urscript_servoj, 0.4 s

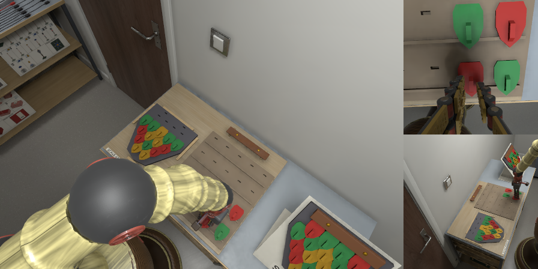R joints 21 12 40 105 -5 29 -17, 418 -164 66, -12 0 -99, 1 -100 0, 20. Torso joints 254. Base. Camera 284 -223 1042, 36 29 -89, 65 -76 2
servoj([0.3730, 0.2169, 0.6923, 1.8343, -0.0898, 0.5091, -0.2972])
rq_move(216)
set_torso([0.254])
set_base([0.000, 0.000, 0.0000])

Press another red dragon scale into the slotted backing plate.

servoj([0.3720, 0.2364, 0.6990, 1.8216, -0.0945, 0.4967, -0.3000])
